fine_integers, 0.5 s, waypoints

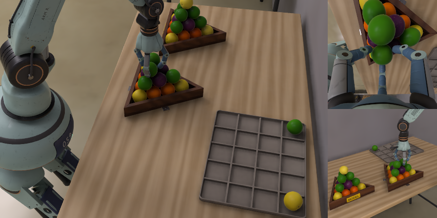R 283 268 139, 0 0 -100, 89 -46 0, 54, tips 0 -35 146, 30 18 146, -31 18 147. Base. Camera 614 -895 1113, -17 69 -70, 97 24 0
28316,26770,13926,26783,16343,-23,5417,0,-3475,14616,2989,1755,14597,-3108,1785,14653,0,0,0

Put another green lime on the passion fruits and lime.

34618,26241,18926,26785,16345,1,5710,0,-3627,14616,3141,1805,14597,-3120,1801,14646,-17,5,0
